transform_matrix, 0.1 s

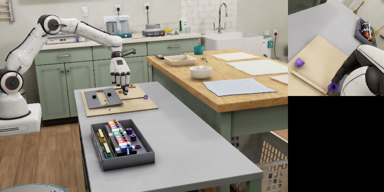R 664 118 65, 0 0 -100, 1 -100 0, 7, tips 22 45 176, 22 85 178, 10 62 92, -14 58 81, -31 59 73. Base. Camera 339 -1883 605, 20 94 -27, 97 -23 -5
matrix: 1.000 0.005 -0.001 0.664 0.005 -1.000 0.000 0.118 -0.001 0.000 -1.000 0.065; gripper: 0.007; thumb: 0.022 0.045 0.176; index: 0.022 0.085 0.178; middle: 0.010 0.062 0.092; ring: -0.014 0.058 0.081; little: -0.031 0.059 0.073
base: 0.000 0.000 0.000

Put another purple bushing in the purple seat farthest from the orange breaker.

matrix: 1.000 0.005 -0.001 0.660 0.005 -1.000 -0.018 0.062 -0.001 0.018 -1.000 0.078; gripper: 0.000; thumb: 0.022 0.060 0.173; index: 0.024 0.070 0.173; middle: 0.009 0.063 0.090; ring: -0.014 0.060 0.080
